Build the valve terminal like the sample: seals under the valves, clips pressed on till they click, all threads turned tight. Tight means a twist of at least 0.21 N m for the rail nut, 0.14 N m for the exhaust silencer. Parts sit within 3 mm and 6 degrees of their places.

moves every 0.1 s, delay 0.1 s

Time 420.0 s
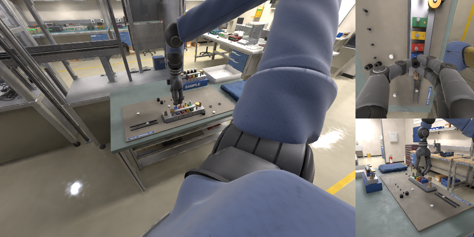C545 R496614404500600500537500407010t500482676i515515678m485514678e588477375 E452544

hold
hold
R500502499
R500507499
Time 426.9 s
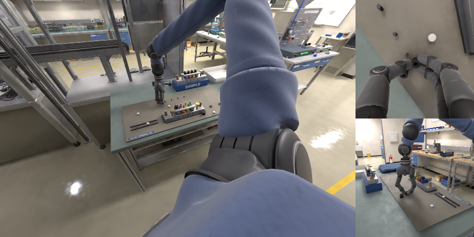C545 R468636436500600500486500401010t500482676i515516677m485514677e549488393 E452544

hold
R500497499
R501492498
R503486497500499500500
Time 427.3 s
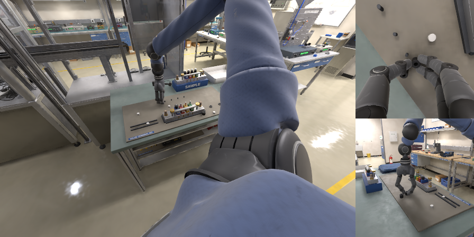C545 R468636436500600500486500401010t500482676i515516678m485514678e549487393 E452544

R511480490500496500500
R521475482500492500500
R530473475500488500500
R535473471500486500500t500506498i500494499
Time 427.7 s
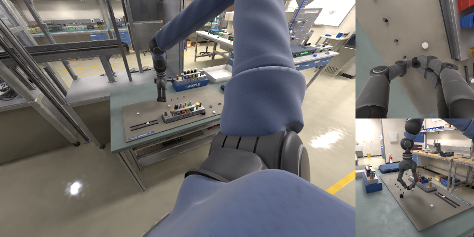C545 R474628431500600501495501400010t500482676i515516678m485514678e557483390 E452544

R537474469499485499500t500507497i500493498m500495498
R537474469499485499500t500508497m500494498
R535475471499485499500e542494480
R535476471499485499500i500493497e551510484
